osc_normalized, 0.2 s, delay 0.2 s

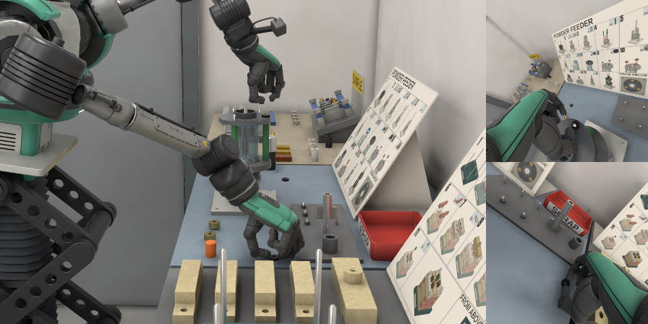R 510 -283 -3, -1 1 -100, 100 -1 -1, 5, tips 18 33 106, 18 60 108, 6 45 63, -10 43 56, -22 42 51. L 501 22 222, 0 1 -100, -59 -81 -1, 14, tips 17 -26 107, 17 -67 108, 6 -43 74, -10 -40 66, -21 -39 60. Base. Camera 455 -1383 475, 0 97 -26, 100 0 1

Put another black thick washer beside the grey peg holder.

[0.000, 0.000, 0.000, 0.000, 0.000, 0.000, 0.98, 0.000, 0.000, 0.000, -0.006, 0.016, 0.006, 0.000, 0.000, 0.000, 0.000, 0.000, 0.000, 0.000, 0.000, 0.000, 0.000, 0.000, -0.033, 0.000, 0.000, 0.000, 0.72, 0.000, 0.000, 0.000, 0.000, 0.000, 0.000, 0.000, 0.000, 0.000, 0.000, 0.000, 0.000, 0.000, 0.000, 0.000, 0.000, 0.000, 0.000]
